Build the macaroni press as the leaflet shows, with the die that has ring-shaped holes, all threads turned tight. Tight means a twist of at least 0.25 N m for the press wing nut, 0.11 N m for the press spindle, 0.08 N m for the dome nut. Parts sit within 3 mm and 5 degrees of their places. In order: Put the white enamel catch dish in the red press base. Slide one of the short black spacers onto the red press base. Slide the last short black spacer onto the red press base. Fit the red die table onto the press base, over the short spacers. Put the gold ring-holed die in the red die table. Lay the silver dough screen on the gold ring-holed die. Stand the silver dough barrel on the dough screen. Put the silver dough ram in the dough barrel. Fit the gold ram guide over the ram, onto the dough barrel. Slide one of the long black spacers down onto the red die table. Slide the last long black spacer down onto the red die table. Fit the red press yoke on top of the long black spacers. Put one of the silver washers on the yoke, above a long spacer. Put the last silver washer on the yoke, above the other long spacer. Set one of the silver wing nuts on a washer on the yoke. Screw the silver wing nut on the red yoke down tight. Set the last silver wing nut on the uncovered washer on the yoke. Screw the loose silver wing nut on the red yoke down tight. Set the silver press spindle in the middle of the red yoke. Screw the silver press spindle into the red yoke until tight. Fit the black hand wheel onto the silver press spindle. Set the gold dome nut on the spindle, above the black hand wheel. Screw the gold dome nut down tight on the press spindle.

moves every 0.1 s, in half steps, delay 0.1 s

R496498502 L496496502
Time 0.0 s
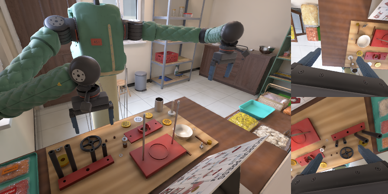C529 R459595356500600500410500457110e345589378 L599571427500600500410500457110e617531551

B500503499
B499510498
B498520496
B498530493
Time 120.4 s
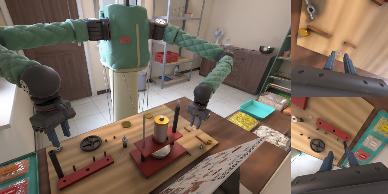C529 R430600341500600500475501403039e330531419 L577639411500600500429500570026e648564514

R461518488e497514504
R482504495e508508494
Re513500489
hold
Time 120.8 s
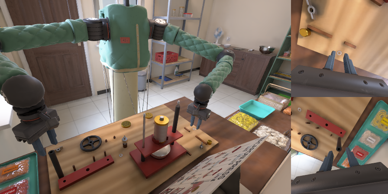C529 R423604339500600500475500403039e327532421 L577639411500600500429500570026e648564515

hold
R501496502
hold
hold
R504496503
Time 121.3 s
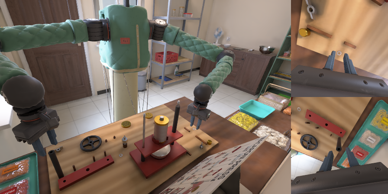C529 R423604339500600500475500403039e327531421 L577639411500600500429500570026e648564514

hold
hold
hold
R502514504
R503532505
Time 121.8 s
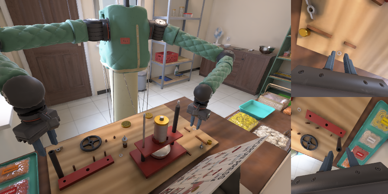C529 R424604339500600500475500403039e328532421 L577639411500600500429500570026e648564514

R503544505
R501544502
R501536502
R502528504
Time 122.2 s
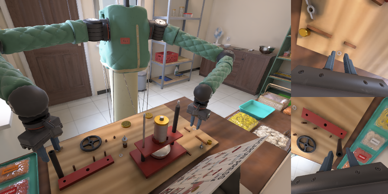C529 R424614339500600500475500403039e329535420 L577639411500600500429500570026e648564514

R502512504
R502502504
hold
R502496504498500501461
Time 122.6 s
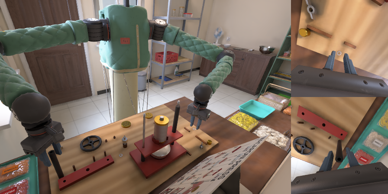C529 R424617339500600500475500403039e329536420 L577639411500600500429500570026e648564515

hold
hold
hold
hold
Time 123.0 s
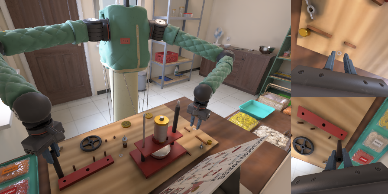C529 R424617339500600500475500403018e329536420 L577639411500600500429500570026e648564514

hold
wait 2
R501472502
R503446501
R511422499
